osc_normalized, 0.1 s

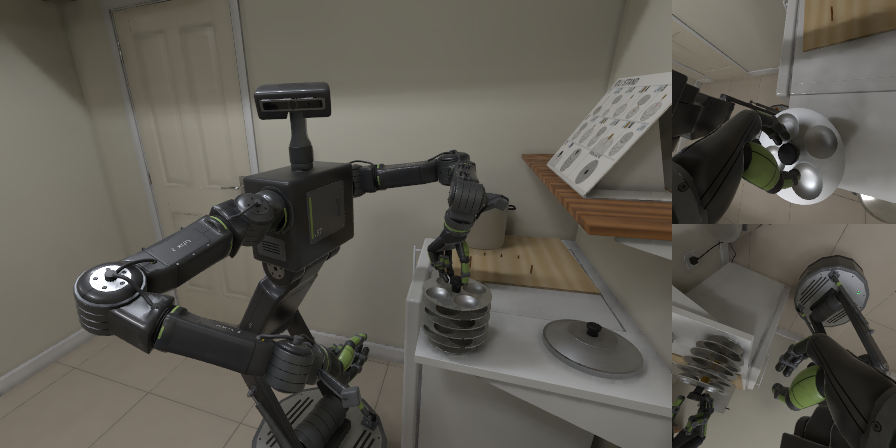R 330 -209 974, 4 100 5, -12 6 -99, 17, tips 15 31 124, 23 63 125, 6 63 125, -10 40 66, -21 39 60. L 440 65 1032, 27 -19 -94, 74 -58 33, 46, tips 16 -17 124, 24 -77 125, 6 -77 125, -10 -41 63, -22 -39 57. Base. Camera 636 -701 1450, -55 76 -34, 82 57 -4

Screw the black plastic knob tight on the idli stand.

[0.000, 0.000, 0.000, 0.000, 0.000, 0.000, 0.65, 0.000, 0.000, 0.000, 0.000, 0.000, 0.000, 0.000, 0.000, 0.000, 0.000, 0.000, 0.000, 0.000, 0.000, 0.000, -0.002, -0.003, -0.003, -0.001, -0.006, 0.249, 0.05, 0.000, 0.000, 0.000, 0.000, 0.000, 0.000, 0.000, 0.000, 0.000, 0.000, 0.001, 0.007, 0.000, 0.000, 0.000, 0.000, 0.000, 0.000]
